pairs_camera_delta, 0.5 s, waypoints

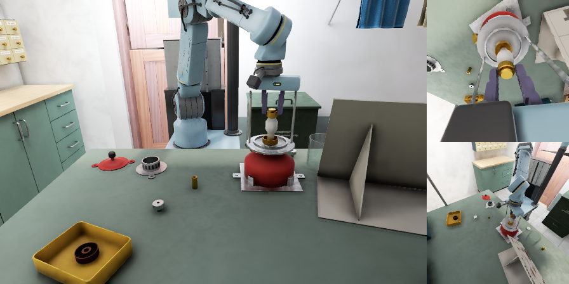R 141 -87 724, 3 92 38, 95 10 -31, 28. Base. Camera 405, -3 -92 -39

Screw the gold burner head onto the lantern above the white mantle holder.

position x=+9 y=-3 z=+8 rotation rx=+1.6 ry=+46.9 rz=+19.0 grip=-12 | base forward=+0 left=+0 turn_left=+0.0
